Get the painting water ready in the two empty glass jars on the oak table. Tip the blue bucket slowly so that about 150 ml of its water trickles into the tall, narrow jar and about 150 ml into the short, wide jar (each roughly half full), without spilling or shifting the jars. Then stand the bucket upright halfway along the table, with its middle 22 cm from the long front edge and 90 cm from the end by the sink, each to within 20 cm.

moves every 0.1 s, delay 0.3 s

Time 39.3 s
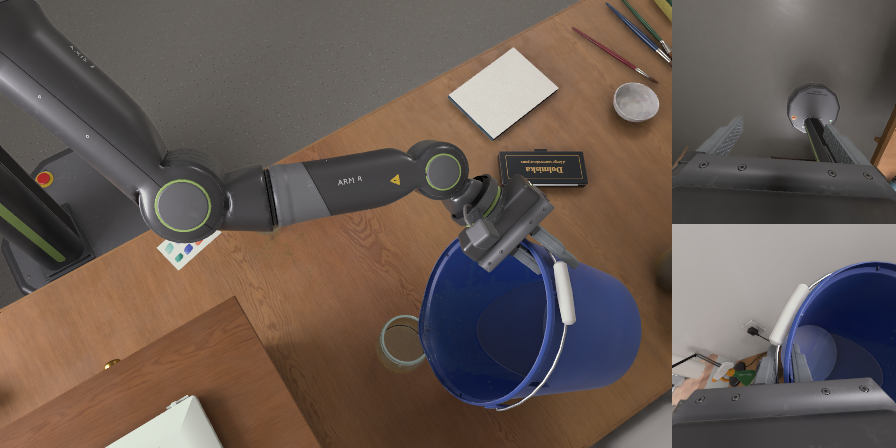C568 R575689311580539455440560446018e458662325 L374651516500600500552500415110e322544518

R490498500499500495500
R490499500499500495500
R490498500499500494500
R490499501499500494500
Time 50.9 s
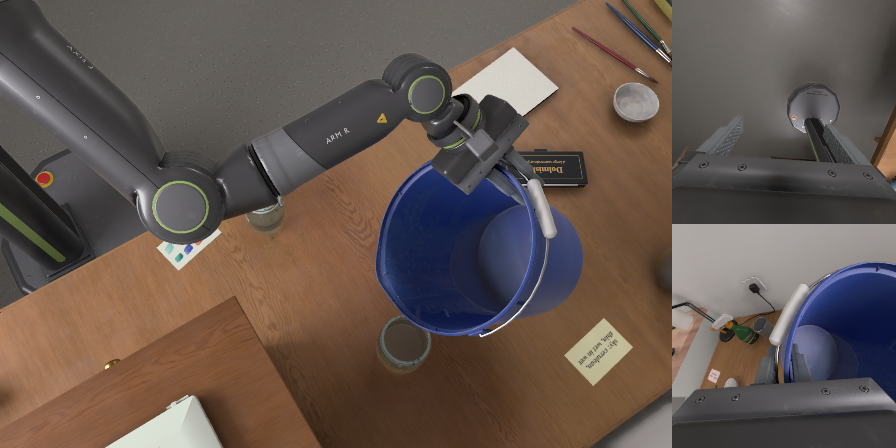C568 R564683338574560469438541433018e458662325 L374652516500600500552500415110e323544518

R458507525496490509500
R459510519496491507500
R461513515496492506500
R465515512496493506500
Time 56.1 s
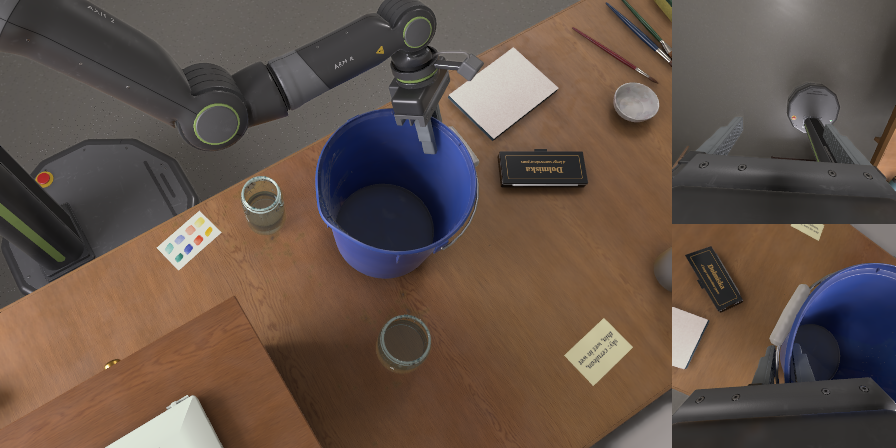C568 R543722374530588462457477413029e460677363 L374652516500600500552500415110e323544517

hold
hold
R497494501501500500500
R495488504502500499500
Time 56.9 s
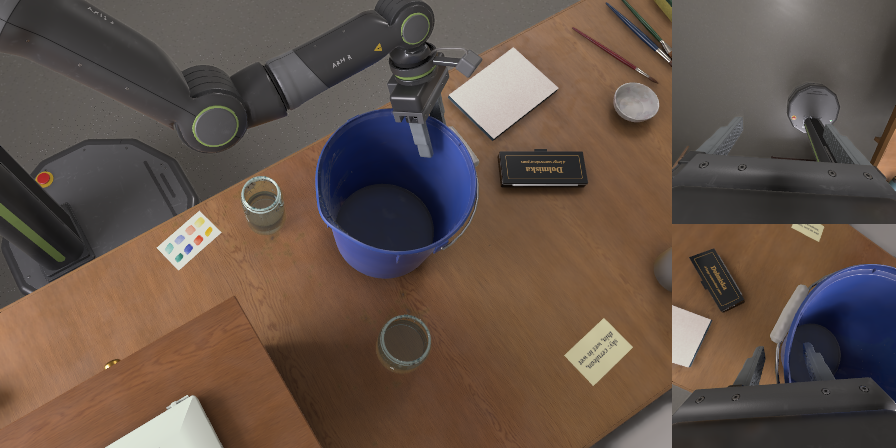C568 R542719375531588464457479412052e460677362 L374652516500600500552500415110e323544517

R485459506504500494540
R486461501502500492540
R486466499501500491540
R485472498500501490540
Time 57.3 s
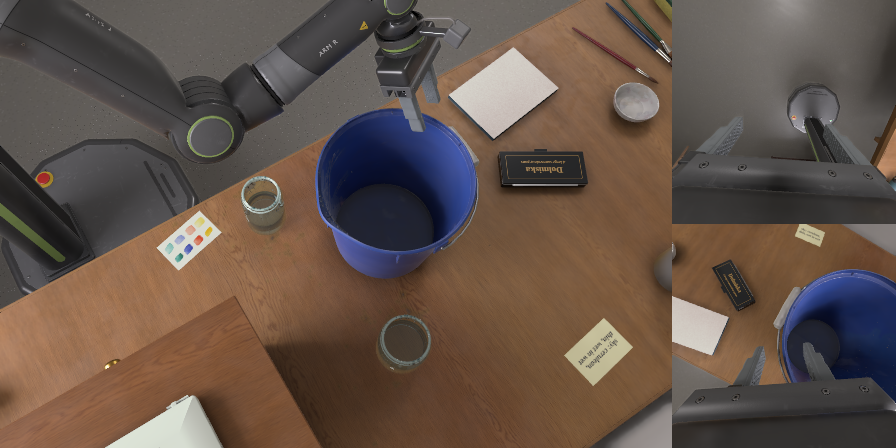C568 R537705380536589470457488411052e459678358 L374652516500600500552500415110e323544517

R487481498500501491537
R490489499500500493500
R495495500500500496500
R498498500
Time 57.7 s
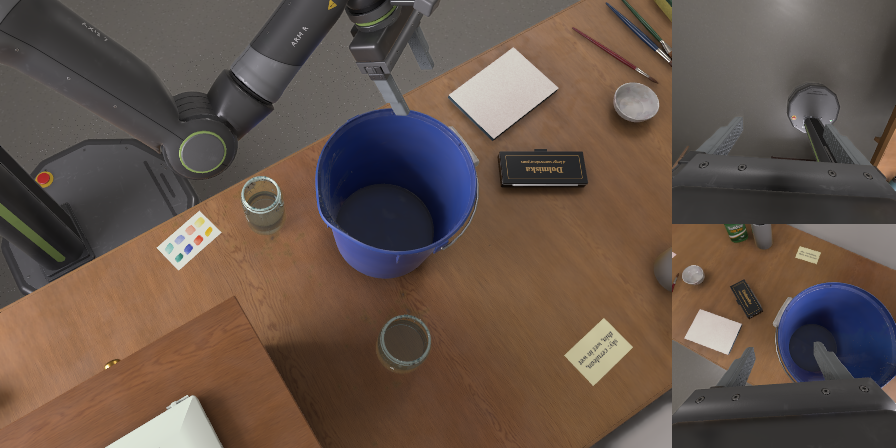C568 R531690380547583472455496411087e456679353 L374652516500600500552500415110e323544517

hold
hold
hold
hold
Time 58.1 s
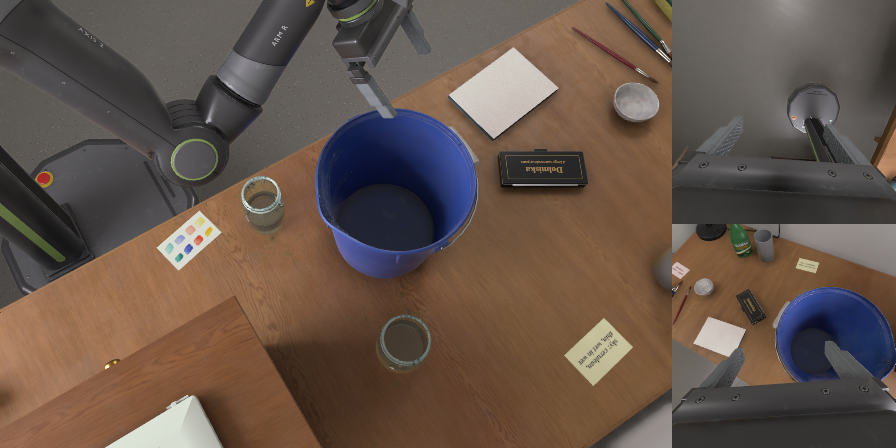C568 R528687380553580472455499411110e454680352 L374652516500600500552500415110e323544517

hold
hold
R500500499
hold
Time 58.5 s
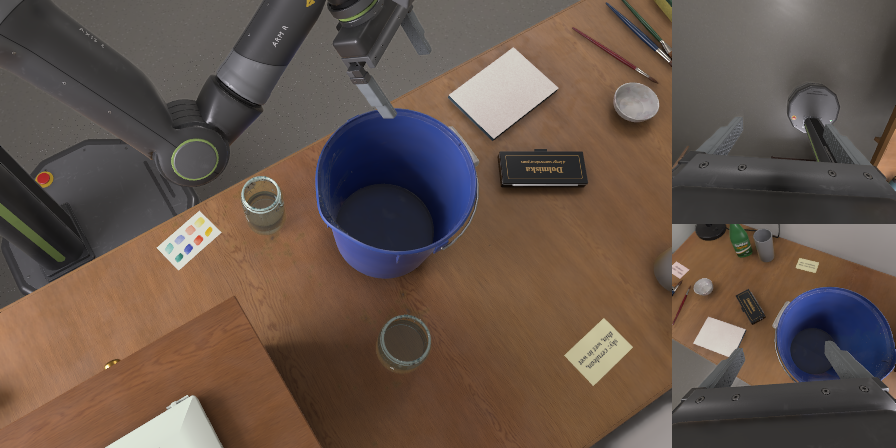C568 R528687380553580472455499411110e454680352 L374652516500600500552500415110e323544517

R500499499
hold
hold
hold
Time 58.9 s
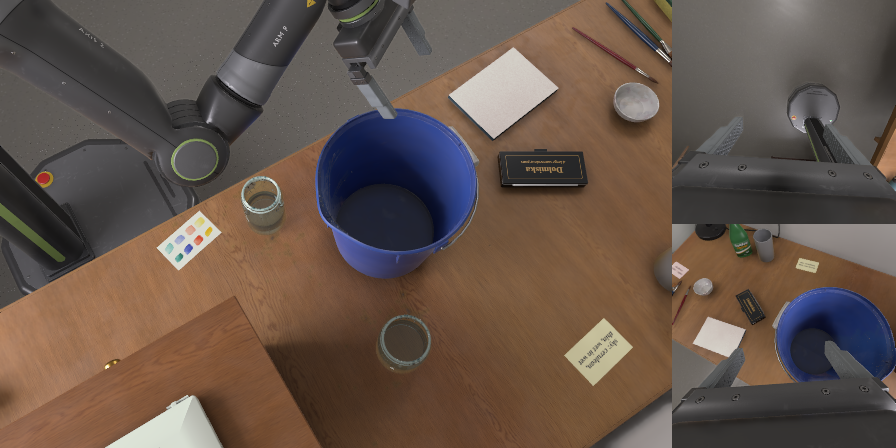C568 R529687380553580472455499411110e454680352 L374652516500600500552500415110e323544517

hold
hold
hold
hold
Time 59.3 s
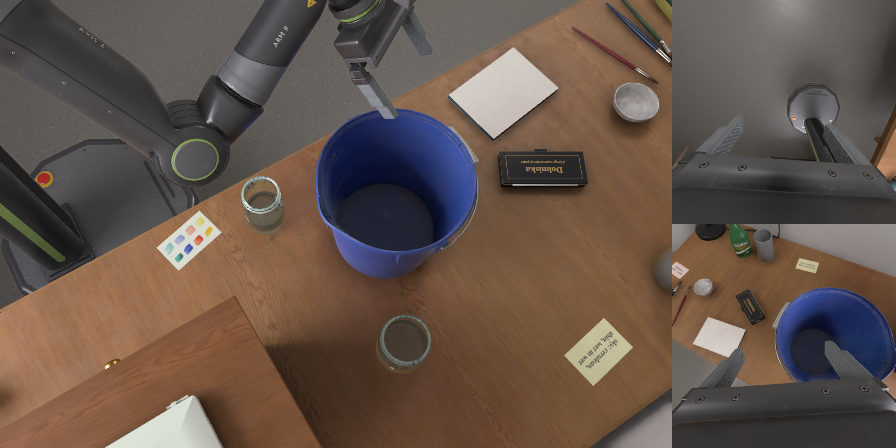C568 R529687380553580472455499411110e454680352 L374652516500600500552500415110e323544517

hold
hold
hold
hold
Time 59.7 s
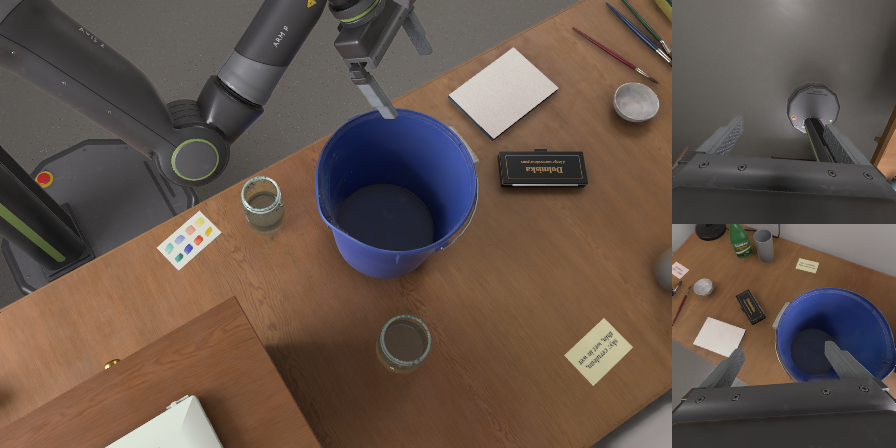C568 R529687380553580472455499411110e454680352 L374652516500600500552500415110e323544517

hold
hold
hold
hold
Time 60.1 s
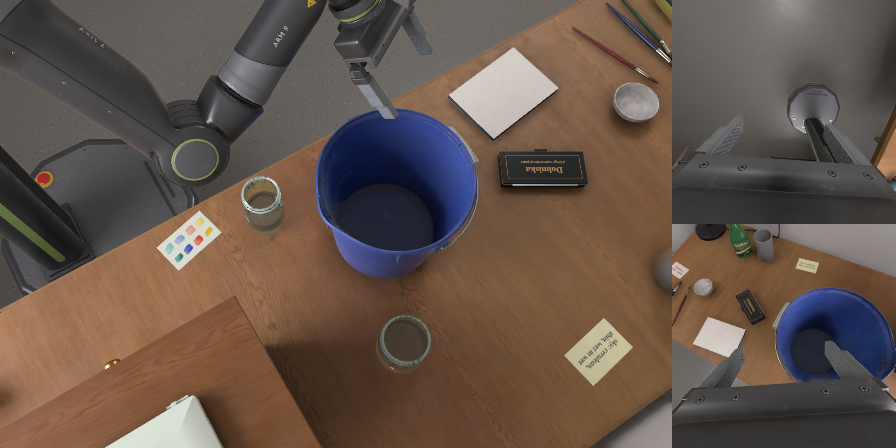C568 R529687380553580472455499411110e454680352 L374652516500600500552500415110e323544517

hold
hold
hold
hold
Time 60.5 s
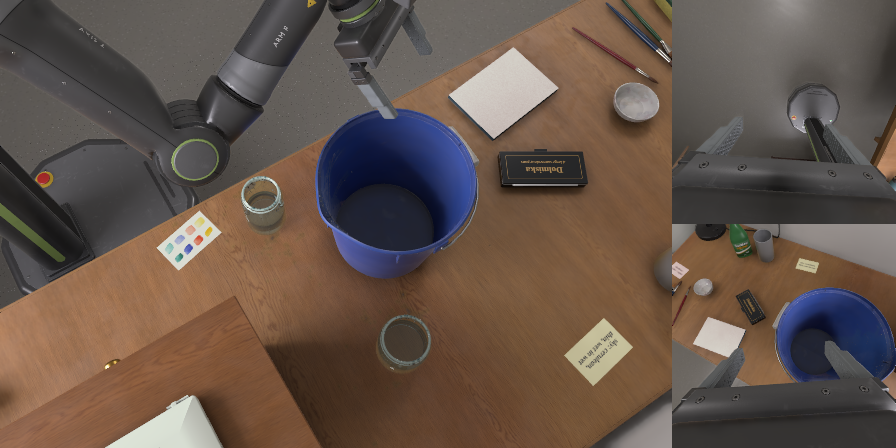C568 R529687380553580472455499411110e454680352 L374652516500600500552500415110e323544517

done
